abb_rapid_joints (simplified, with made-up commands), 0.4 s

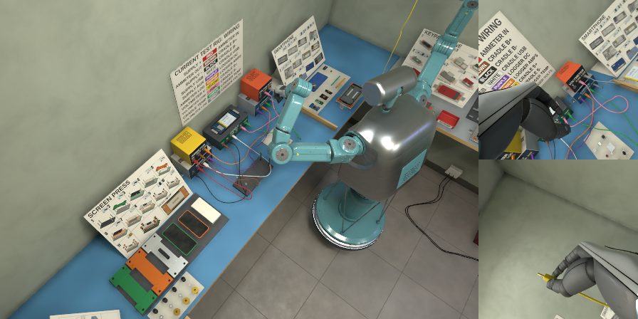R joints 155 62 -47 85 -85 72 -62, 352 -330 757, 36 87 34, 92 -39 0, 1, tips 17 35 125, 16 56 125, 6 45 63. L joints 112 63 -46 118 -96 111 -127, 469 308 305, 1 -3 -100, -100 -7 0, 11, tips 15 -28 125, 15 -66 125, 6 -43 74. Torso joints 171. Base. Camera -252 1095 1474, 43 -32 -85, -60 -80 -1
T_ROB_R: MoveAbsJ [154.8,62.3,-46.8,85.0,-85.0,71.6,-61.6], v10, fine, tool0;
T_ROB_R: g_MoveTo 0.8;
T_ROB_R: Set_thumb [16.7,34.7,124.5];
T_ROB_R: Set_index [16.0,56.0,125.4];
T_ROB_R: Set_middle [6.5,45.0,63.1];
T_ROB_L: MoveAbsJ [111.7,63.0,-46.0,117.6,-95.5,111.0,-127.5], v10, fine, tool0;
T_ROB_L: g_MoveTo 11.4;
T_ROB_L: Set_thumb [14.8,-28.0,124.7];
T_ROB_L: Set_index [15.4,-65.7,125.4];
T_ROB_L: Set_middle [6.1,-43.1,74.1];
Set_torso [171.4];
Set_base [0.0,0.0,0.0];

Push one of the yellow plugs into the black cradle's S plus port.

T_ROB_R: MoveAbsJ [155.2,62.0,-46.9,84.8,-85.2,72.0,-60.9], v400, fine, tool0;
T_ROB_R: g_MoveTo 0.0;
T_ROB_R: Set_thumb [17.8,42.8,122.4];
T_ROB_R: Set_index [17.2,48.3,123.1];
T_ROB_L: MoveAbsJ [111.6,63.2,-45.9,117.7,-95.4,110.9,-127.5], v400, fine, tool0;
T_ROB_L: g_MoveTo 11.2;
T_ROB_L: Set_thumb [14.2,-28.2,123.9];
T_ROB_L: Set_index [15.5,-64.9,125.3];
T_ROB_L: Set_middle [6.0,-43.2,74.3];
Set_base [-9.6,103.7,4.5];
